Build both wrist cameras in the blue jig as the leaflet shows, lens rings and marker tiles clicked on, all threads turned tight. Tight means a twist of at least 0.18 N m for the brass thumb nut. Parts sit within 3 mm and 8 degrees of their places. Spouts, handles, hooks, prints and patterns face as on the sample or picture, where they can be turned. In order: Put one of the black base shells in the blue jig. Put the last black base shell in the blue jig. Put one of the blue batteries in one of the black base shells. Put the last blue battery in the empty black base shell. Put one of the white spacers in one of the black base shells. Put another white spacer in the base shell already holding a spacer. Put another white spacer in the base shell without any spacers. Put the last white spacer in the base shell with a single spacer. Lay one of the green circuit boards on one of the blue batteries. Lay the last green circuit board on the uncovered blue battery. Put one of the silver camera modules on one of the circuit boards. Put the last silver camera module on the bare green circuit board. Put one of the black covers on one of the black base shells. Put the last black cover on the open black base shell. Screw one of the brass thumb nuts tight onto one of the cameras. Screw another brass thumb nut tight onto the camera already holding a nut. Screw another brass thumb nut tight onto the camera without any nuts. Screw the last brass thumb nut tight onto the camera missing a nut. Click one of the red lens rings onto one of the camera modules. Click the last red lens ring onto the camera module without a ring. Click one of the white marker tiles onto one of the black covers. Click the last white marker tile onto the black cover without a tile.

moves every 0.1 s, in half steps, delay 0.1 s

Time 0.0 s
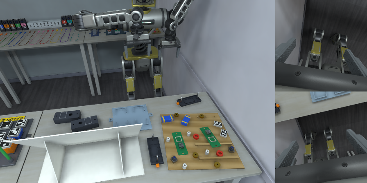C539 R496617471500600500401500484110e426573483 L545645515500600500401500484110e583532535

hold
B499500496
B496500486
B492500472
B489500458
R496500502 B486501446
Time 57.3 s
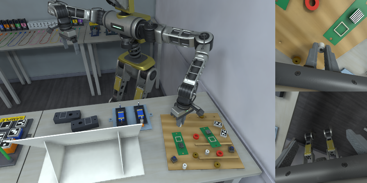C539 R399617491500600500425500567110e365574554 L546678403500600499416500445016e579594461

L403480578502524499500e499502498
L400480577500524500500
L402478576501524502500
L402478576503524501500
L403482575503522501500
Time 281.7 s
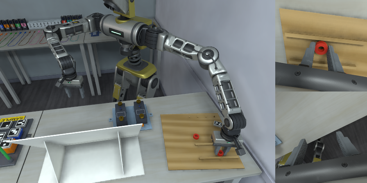C539 R409662440500600500401500512068e374595502 L590687366500600500400500510027e576598428

L451444527500496500500e540492554
L424454540e538496559
L400468550500494500500e530496550
L389484555501492502500e519498533
L384492558501494502500e511496521
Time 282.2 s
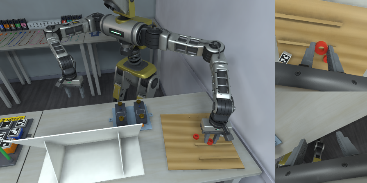C539 R409662440500600500401500512068e374595502 L574675373500600499400500507027e585596441

L385492560501494502500e505496511
L383492561501494502500e499496498
L385494560503492501500e494502487
L384494558503492501500e487504475
L384494558501494502500
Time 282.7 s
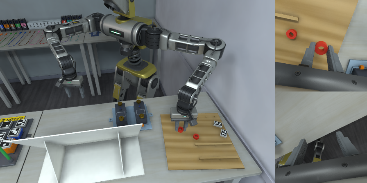C539 R409662440500600500401500512068e374595502 L543672389501600499400501500027e586596443

L385492560501494502500
L386492559501492502500
L386492559500492500500
L386492557500494500500
L386492557501494502500
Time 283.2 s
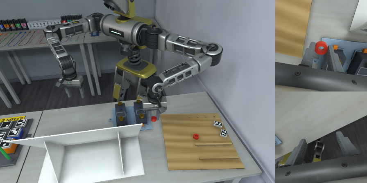C539 R409662440500600500401500512068e374595502 L512670405501600499400500494027e577595429

L386492559501492502500
L388492558501492502500e389498421
L391496555501492502500e380492430
L405504547e389498448
L426512539502496499500e411508464
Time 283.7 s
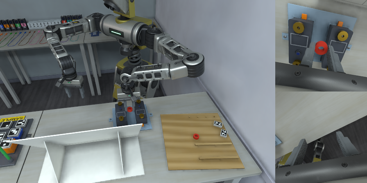C539 R409662440500600500401500512068e374595502 L482668420500600499401500488027e550595408

L457518521
L482520509501498502500
L496512502
L500504500
hold
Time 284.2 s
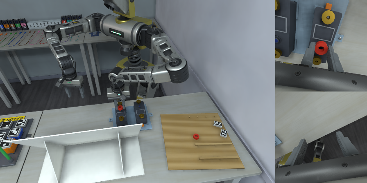C539 R409662440500600500401500512068e374595502 L471672426500600500401500486027e537597403

hold
L499502507
L498506514
L498508519
L499508516
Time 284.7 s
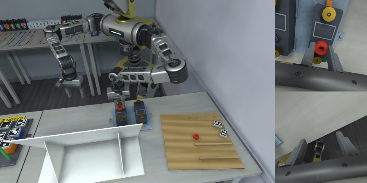C539 R409662440500600500401500512068e374595502 L471673428500600500401500486027e536598403

L500510509
L499510503
L500510500
L500510500
L500510500
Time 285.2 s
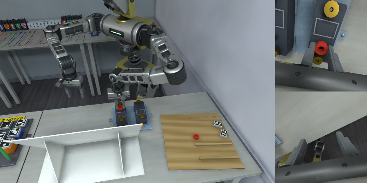C539 R409662440500600500401500512068e374595502 L471675430500600500401500486027e534599403

L499508498
hold
L500504500
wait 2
L500510500
L500518500
L500524500
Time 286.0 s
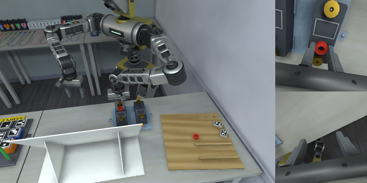C539 R409662440500600500401500512068e374595502 L470676430500600500401500486027e534600403

L500532500
L502538499
L502538499
L502538499
L502536499
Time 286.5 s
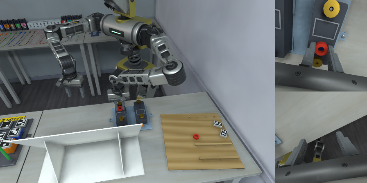C539 R409662440500600500401500512068e374595502 L470678430500600499401500486026e534601403

L502528499
L502518499
L502512499
L502508499
L502506499
hold
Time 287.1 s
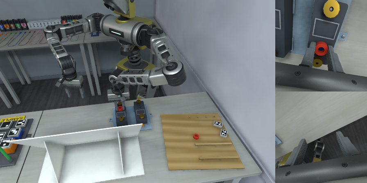C539 R409662440500600500401500512068e374596502 L470677430500600500401500486026e534601403

hold
L502502499
L502498499
L502496499
L500494500
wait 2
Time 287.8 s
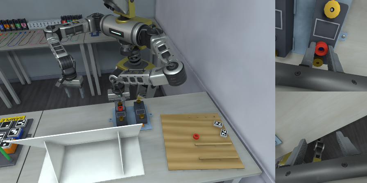C539 R409662440500600500401500512068e374595502 L471677430500600500401500486026e534601403

L500498500
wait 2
L500504500
L500508500
hold
L500502500500500500511
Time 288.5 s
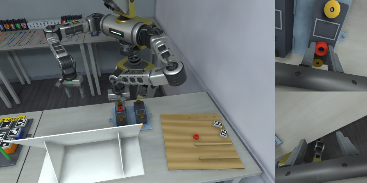C539 R409662440500600500401500512068e374595502 L470677430500600500401500486026e534601403

hold
hold
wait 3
L500498500
L500490500
L500478500500502500500e502484499
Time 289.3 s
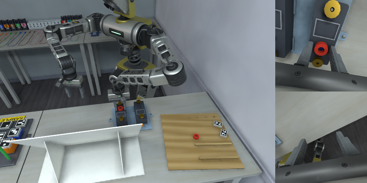C539 R409662440500600500401500512068e374595502 L471677430500600500401500486037e534601403

L500456500500504500500e504476500
L500438500500506500500e507470501
L500440500500518500500
L500452500500528500500
L500474500499526498500
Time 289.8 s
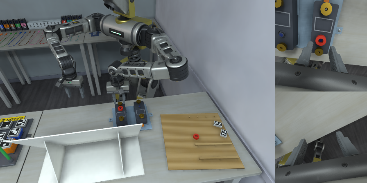C539 R409662440500600500401500512068e374596502 L470664430499600500400499496037e536595403

L500490500499520498500
hold
hold
L500500500500500500500
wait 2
R500490500e500490500 L500490500e500488500
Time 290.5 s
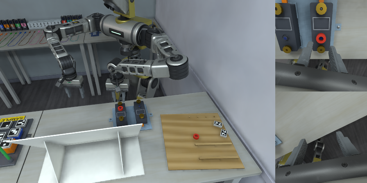C539 R409662440500600500401500512068e374595502 L470662430500600500400500508037e536593403

R500474500e500476500 L500476500e502474499
R500464500e500464500 L500466500e500464500
R501468502e500466500 L500468500e502466499
R500482500e500480500 L500480500e502478499
hold
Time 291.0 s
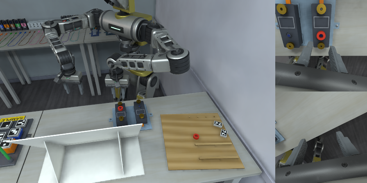C539 R409655440500600500401500512068e374589502 L470655430500600500400500508037e536587403

hold
hold
hold
B499500498
B493500487
B484500471
